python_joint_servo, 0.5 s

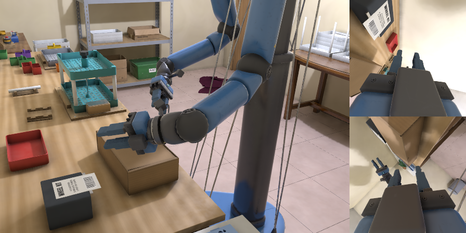R joints -1 -28 100 71 -57 22, 324 -32 133, 41 80 -43, -60 -12 -79, 40. L joints 31 5 81 74 -66 14, 580 288 218, 78 -56 -28, 34 1 94, 30. Torso joints 798. Base. Camera 711 1025 617, -36 -84 -42, -92 38 2
right.servo_j([-0.013, -0.489, 1.739, 1.237, -1.002, 0.389])
right.gripper.move(0.040)
left.servo_j([0.535, 0.080, 1.410, 1.298, -1.149, 0.248])
left.gripper.move(0.030)
torso.move(0.798)
base.move(0.000, 0.000, 0.000)

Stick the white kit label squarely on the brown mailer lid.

right.servo_j([0.004, -0.486, 1.735, 1.238, -1.018, 0.382])
left.servo_j([0.528, 0.078, 1.416, 1.293, -1.142, 0.253])
base.move(0.001, -0.003, -0.001)
